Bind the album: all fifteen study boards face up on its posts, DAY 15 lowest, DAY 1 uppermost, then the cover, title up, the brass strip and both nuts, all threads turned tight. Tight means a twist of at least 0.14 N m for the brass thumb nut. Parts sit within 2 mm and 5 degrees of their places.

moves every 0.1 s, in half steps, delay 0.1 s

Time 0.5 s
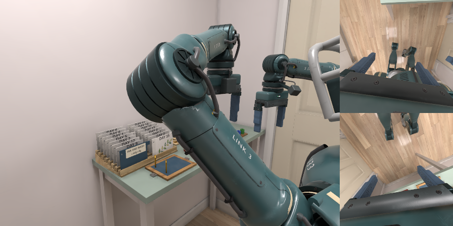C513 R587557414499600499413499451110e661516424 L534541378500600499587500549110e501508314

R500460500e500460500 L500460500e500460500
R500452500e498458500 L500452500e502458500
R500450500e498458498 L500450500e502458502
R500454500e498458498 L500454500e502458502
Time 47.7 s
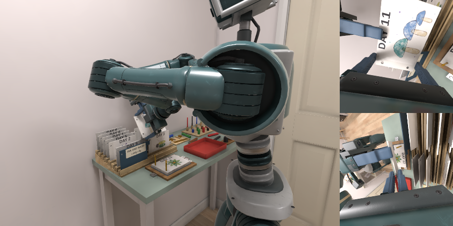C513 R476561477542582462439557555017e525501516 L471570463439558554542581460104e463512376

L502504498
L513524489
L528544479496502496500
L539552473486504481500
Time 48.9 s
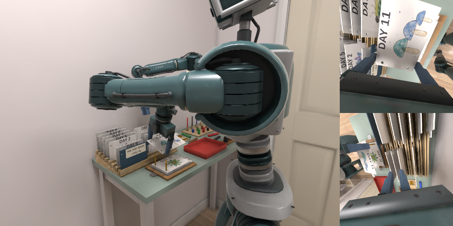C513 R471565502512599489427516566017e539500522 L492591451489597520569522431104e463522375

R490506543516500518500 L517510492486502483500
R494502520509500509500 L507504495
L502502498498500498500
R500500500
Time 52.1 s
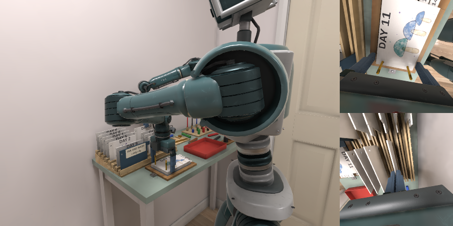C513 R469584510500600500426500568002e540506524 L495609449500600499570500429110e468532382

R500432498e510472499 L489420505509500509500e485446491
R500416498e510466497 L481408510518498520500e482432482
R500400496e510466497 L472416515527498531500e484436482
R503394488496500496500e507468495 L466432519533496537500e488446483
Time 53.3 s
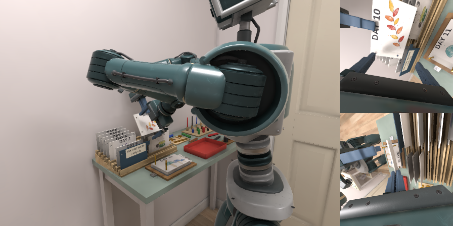C513 R475560479540584463438555556002e526501516 L476567459441561554545579459110e463506375

R503504484495500493500 L487500511503498506500
hold
hold
hold
hold
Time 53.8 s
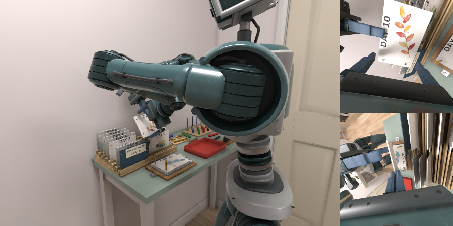C513 R476561477543582461439558555002e524501516 L475567460439558554543581461110e464507376

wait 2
L489506507500502500500
L481514512
L481516512
L487512511500500500488
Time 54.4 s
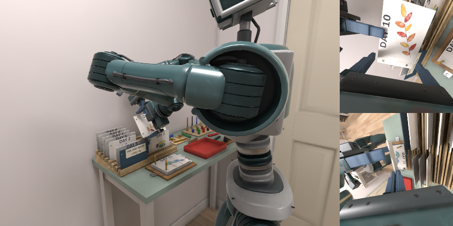C513 R476561477543582461439558555002e524501516 L473569462440558555543581461110e463508376

L493506507
L498502502
hold
hold
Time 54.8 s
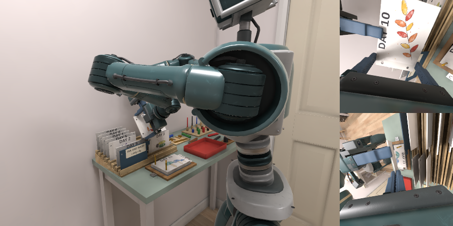C513 R476561477543582461439558555002e524501516 L471570463440558555543581461105e464509376

L500500500500500498491
R500500500500500500515
hold
L498500500500500500500
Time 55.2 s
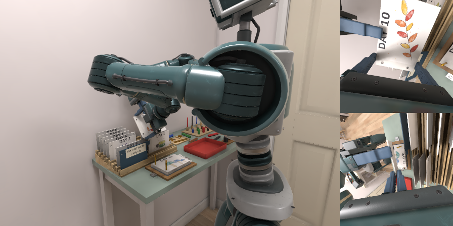C513 R476561477543582461440558555015e524501516 L471570463440559555543581461104e463509376

hold
L502504498
L515522489
L528544479496500496500
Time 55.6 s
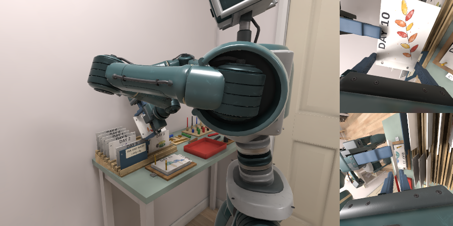C513 R476561477543582461439558555017e524501516 L471571463440558555543581461104e463509376

L539554473486502483500e500516502
R498500498500500502500 L545552474475506468500e497504494
R491506489505500509500 L548544476468508459500
R482514478515500515500 L546538478466506455500
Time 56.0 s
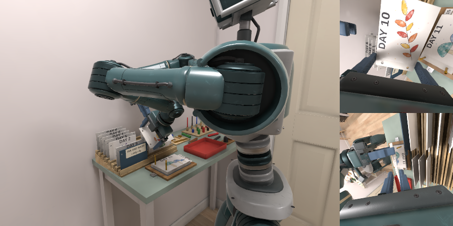C513 R475561476542582462439557555017e524501516 L480582457452574547554567449104e463513376

R469520467522500524500 L544534478464506454500
R462526458527500531500 L544530478466506457500
R456528454529500533500 L542526480470506459500
R456528454531500535500 L538524481473504463500
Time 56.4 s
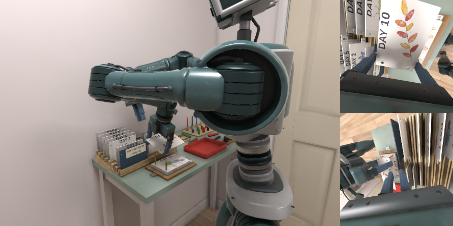C513 R467567467522596480429530564017e520497512 L491590452487596523568526432104e463516375

R458524460529502533500 L527518486478504474500
R465518465524502526500e473474465 L517510492487502485500
R476512476516500520500 L509504495495500493500
R485506485509500513500 L502500498498500498500
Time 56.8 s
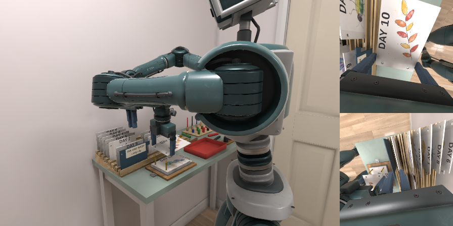C513 R460571460502600498426503567017e515492505 L495592449500599512570509429104e463520376

R493504491503500506500
R498502498
hold
hold
hold
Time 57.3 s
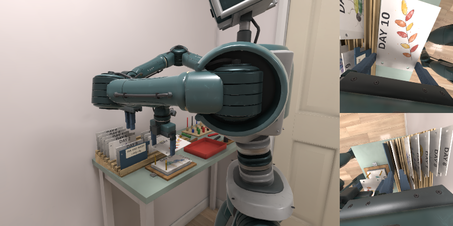C513 R459572459499600500426500567017e514492504 L495592449500599512570508429104e463520376

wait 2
R500508500 L498510498
R500520500 L496520496498500500500
R500528500 L496524496
R500532500 L498524498
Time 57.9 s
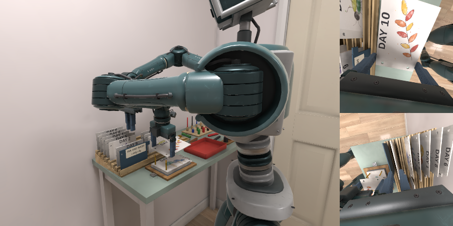C513 R459574459499600500426500567017e513494504 L495595449500599511570508429104e463522376

R500536500500502498500 L500522500
R500538500 L500520500
R500534500 L500518498
R500530500 L500518498
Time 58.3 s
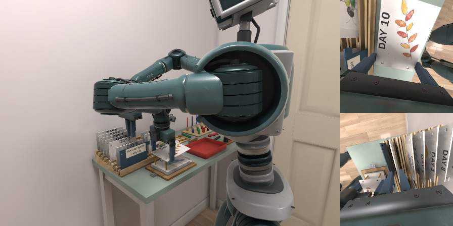C513 R459582459501600500427501568017e511498504 L495600449500599511570508429104e464525377

R500524500 L500520498
R500522500 L500524498498500500500
R500520500 L500532498490500499500e512512519
R500518500 L500538498482500500500e519514530
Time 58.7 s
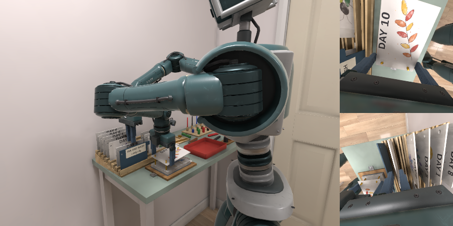C513 R459588459501600500427501568017e510500504 L495605449500599510570507429105e465527378

R500512500 L500532498484500501500e519514530
R500508500500500500483 L500522500490500501510
R498504500 L500510500494500499500
R500502500
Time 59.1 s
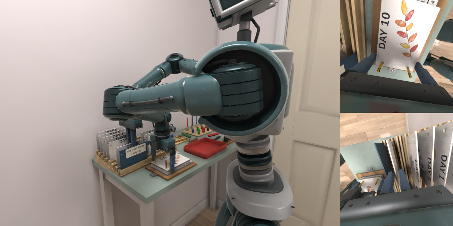C513 R459590459500600500427501568011e509501503 L495611449500600500570500428110e468530383

L500500500
R500500500
L500500500
R500496500 L500496500
R500478500 L500474500
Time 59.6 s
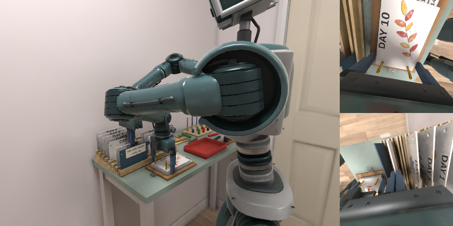C513 R459590459500600500427500568002e509501503 L495611449500600499570499428110e468530383

R500456500 L498446502502500502500
R500436498e514462501 L489422507509498511500
R500418500 L481410512520498520500
R502398500 L470418515527498531500
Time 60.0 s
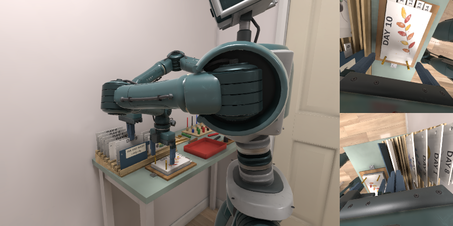C513 R459579459500600500427500568002e513494504 L493598450494600505570507429110e465520380

R506394505496500496500 L466432519533498537500e493438487
R524422524484498482500 L464438521537496538500e495444486
R540458544473498469500 L464440521537496538500
R549488553466500461500 L464440521536498540500
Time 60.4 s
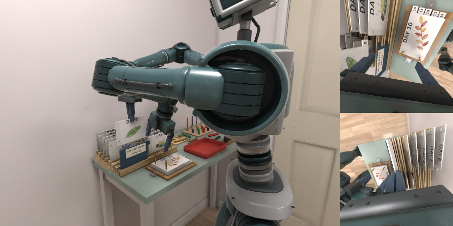C513 R462560462509599492427512567002e520491509 L485582453468590529565543437110e464508377

R549502553466500461500 L466438519536498540500
R548508549469498465500 L468440517535496535500
R540506542473498469500 L470450515529496531500
R527504531480500478500 L474472516520498522500
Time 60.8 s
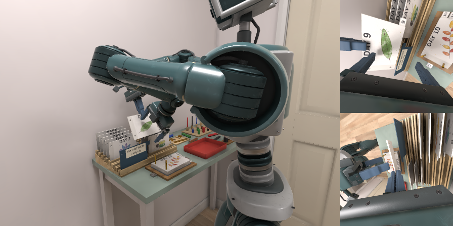C513 R473560473535588468434547559002e524500515 L478569458445567550549574455110e465503376

R516502520489500487500 L481492514511500511500
R507502509497498494500 L487500509504500504500
hold
hold
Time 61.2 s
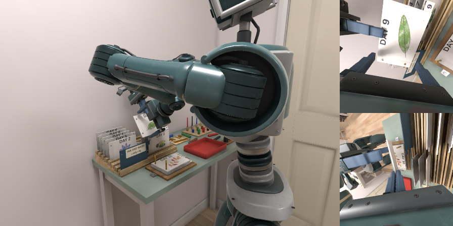C513 R476561477543582462439557554002e525502516 L475567460440559554543581461110e465503377

R500500500
hold
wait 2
L489506507
L481514512502498502500
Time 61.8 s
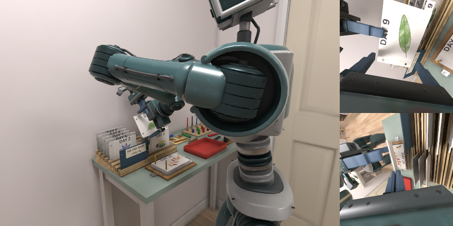C513 R476561477543582462439557554002e525502516 L474568461440559554543581461110e465504377

R500500500 L481516512
L485512511500500500488
L493506505e503496506
Le502492502
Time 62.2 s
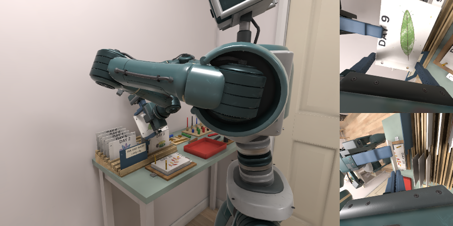C513 R476561477543582462439557555002e525501516 L470570463439558554543581461105e465505378

hold
hold
L500500500500500500491
R500500500498500500515 L500500500
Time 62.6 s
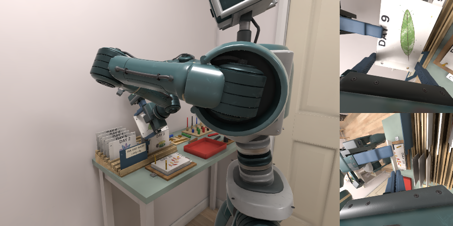C513 R476561477543582462439557555002e525501516 L471570463439558554543581461105e465505378

hold
R500500500
hold
L502504498
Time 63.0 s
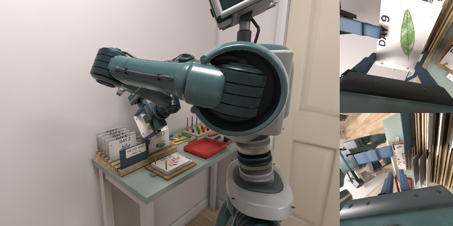C513 R476561477543582461439558554017e525502516 L471570463439558554543581461104e465505378

L513522489
L528544479496502496500
L541554474486504483500
R494500499502500502500 L547552474475504468500
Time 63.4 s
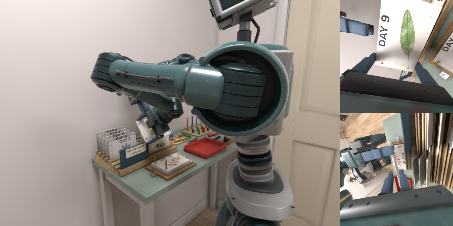C513 R476561477543582461439558554017e525502516 L475577460441561553545579459104e465508378

R468504503511502509500 L546544476468506459500
R433510508520502520500e470484475 L544536478466506455500
R397514510529500531500e454480459 L544532478466506455500
R374516512534500539500e445480449 L544532478466506455500
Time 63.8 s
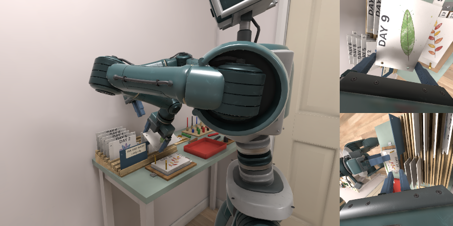C513 R466562478533589470434545560017e521500513 L485586454466587536563550441104e464510377

R370516512536502542500 L542528480470506459500
R378514513534502539500 L538524481473506463500
R409510512525500528500 L527518486479504472500
R441506509516500520500 L519510492486502483500
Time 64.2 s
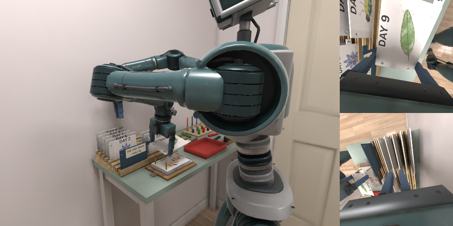C513 R437565481505600496426506567017e507498500 L494592450497599515570512430104e464516377

R472502503509500511500 L509504495495502493500
R492500501
hold
hold
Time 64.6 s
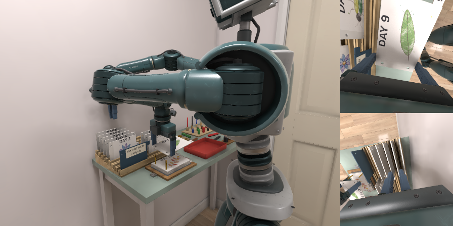C513 R434566482500600500426500567017e506498498 L495592449500599512570509429104e464517377

hold
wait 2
R500510500 L498512498498498498500
R500520500 L496522498496498498500
R500528500 L496526498
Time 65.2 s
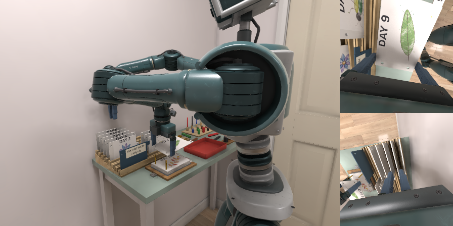C513 R434567481500600500426500567017e506499498 L495594449501599511570507429104e464519377

R500532500 L498524498
R500536500 L500522498
R500538500 L500520500
R498534500 L500518500
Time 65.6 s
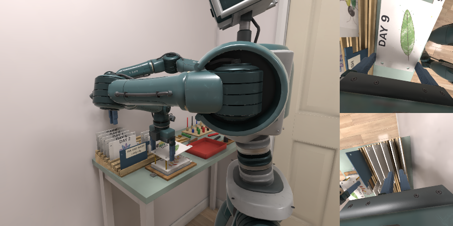C513 R434574481500600500426500567017e505502498 L494599449501599511570507429104e464522378

R500530500 L500518498500500498500
R500524500 L500520498e502506502
R500522500 L500522498498500500500
R500520500 L500528498490500501500
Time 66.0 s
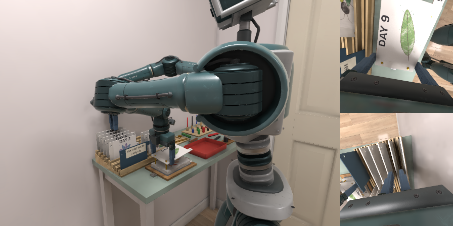C513 R433580481500600500426500567017e504505498 L494604449502599511570507429104e465523378

R500518500 L500532498484500501500
R500512500 L500528498484498501500
R500508500500500500483 L500518500488500501510
R500504500 L500508500494500499500
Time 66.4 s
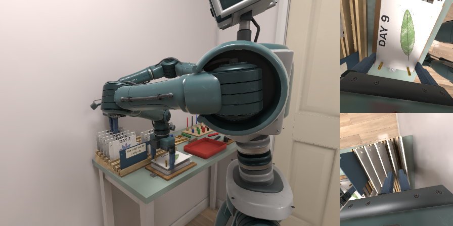C513 R434584481500600500426500567017e504507498 L494609449501600500571500429104e468527384

hold
hold
hold
hold
R500496500 L500496500
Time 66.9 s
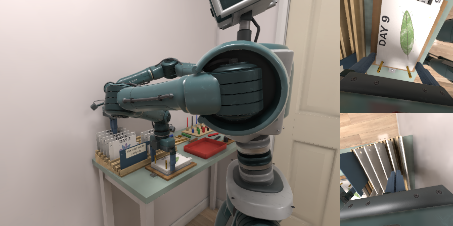C513 R434584481500600500426500567002e504507498 L495610449501600499571498429110e469527384

R500478500 L500474500
R500456500 L498448502502500502500
R500432500 L489424507511500513500
R502416500 L479412512522498524500
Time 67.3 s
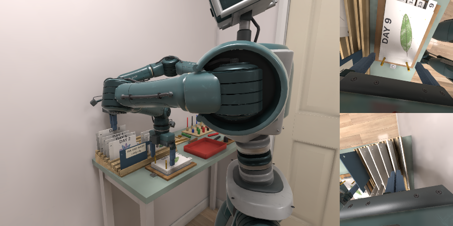C513 R433576482500600500426500568002e505503498 L493600449497600503571504429110e467521382

R504398498498500500500e514448499 L470420515529498533500e490426483
R514394497496500496500 L466434519533498537500e495430486
R555428495486500483500 L464440521535496537500
R597474489473500469500 L464440521537496538500
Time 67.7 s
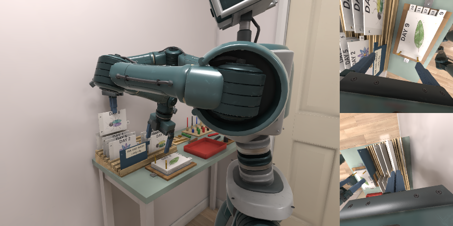C513 R436556481503600497426504567002e508494499 L487586453474594523567535434110e465509380

R620508489465500463500 L466438521536498540500
R626522488464498460500 L466436519534498539500
R616526487467498463500e544528546 L468442515533498535500
R602522487471498467500e537522536 L470452515529498531500
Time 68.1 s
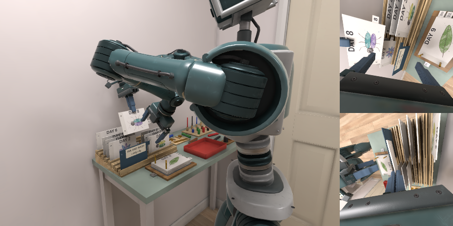C513 R462558478528592473432539562002e518497509 L480572457449573546553568450110e466501378

R573516491478500476500 L474472516520498520500
R547512496485500485500 L479490514511498511500
R520506498493500491500 L487500509503500506500
R506502499
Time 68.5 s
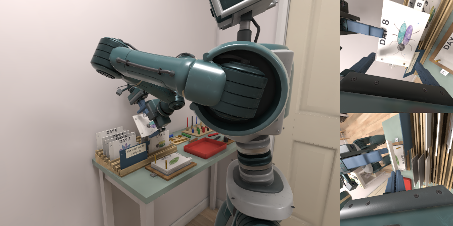C513 R476561477542582461439558554002e525501516 L474567460439559554544581461110e466499378

L500500500
hold
hold
R500500500
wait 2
L491506505
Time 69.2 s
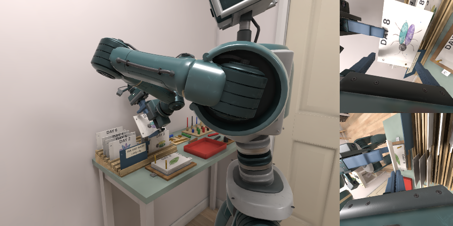C513 R476561476543581461439558554002e525501516 L474567460439559554543581460110e466499378

L481514512
L481516512
L487512509500500500488
L495506506
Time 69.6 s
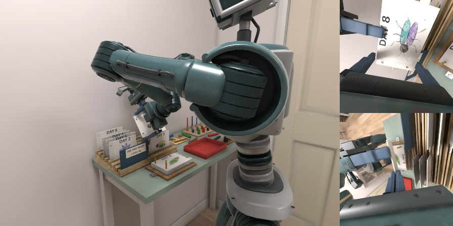C513 R476561476543581461439558554002e525501516 L471570462439559554543581460107e466502379

hold
hold
hold
L500500500498500498491
R500500498500500500515
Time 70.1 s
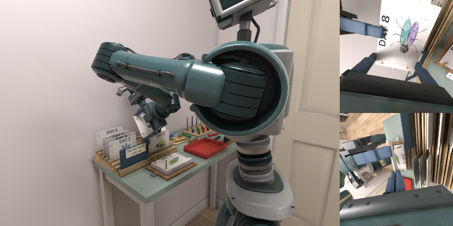C513 R476561477543582461439558555002e524501516 L471570463440559554543581460105e466502379

L500500500500500500500
R500500500
hold
L502504498
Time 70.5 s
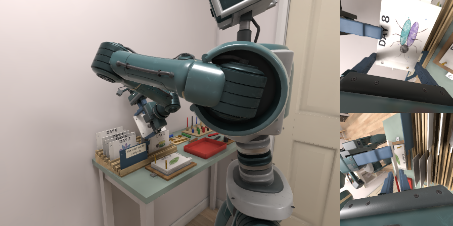C513 R476561476543582461439558555017e524501516 L471570463440559554543581460104e466502379

L513524489e501506506
L526544478496502496500
L539554473486504481500
R502502502502500502500 L547554474475504466500
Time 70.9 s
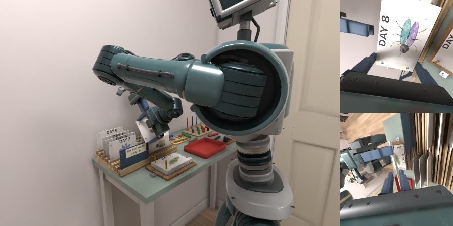C513 R476561477543582461439558555017e524501516 L476578459444565552548576456104e466505379

R505506511507500509500 L546544476468504459500
R508512523513500515500 L546536480466506457500
R515518536520500522500 L546532480466506455500
R518522544527500529500 L544532480468506455500
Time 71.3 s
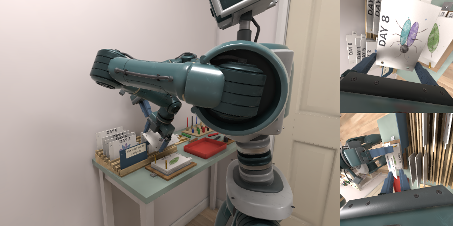C513 R478563481534589469434545560017e531500519 L486587454471590533565544438104e464507378

R519524550531500533500 L542528480470506459500
R519526552531502535500 L538524481473506463500
R518522548529502533500 L529518487478504474500
R516516540524500526500 L517512492488502483500
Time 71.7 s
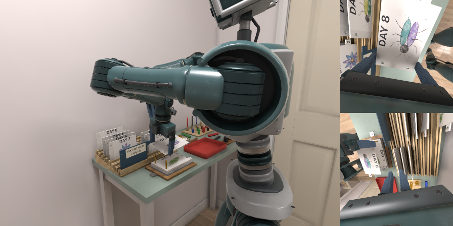C513 R482569492509599491427513567017e546500525 L494592450497599514570512430104e464513378

R510512527516500518500 L509504495495500491500
R506508519511500511500 L502500498498500498500
hold
hold
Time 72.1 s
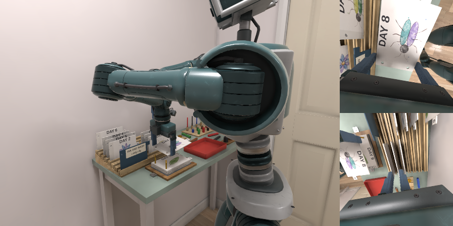C513 R484570496500600500426500567017e552501526 L495592449501599512570508429104e464514378

hold
hold
hold
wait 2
R500510500 L496510496
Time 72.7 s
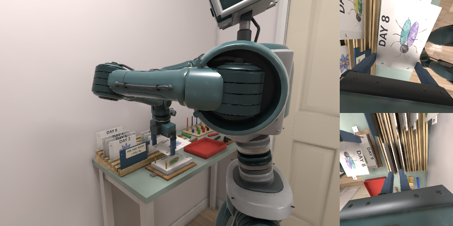C513 R484570496500600500426500567017e552501526 L495592449501599512570508429104e464514378

R500520500 L495520493498498502500
R500528500 L494526495
R500532500502500500500 L498524500
R500536500 L500522500e503506506
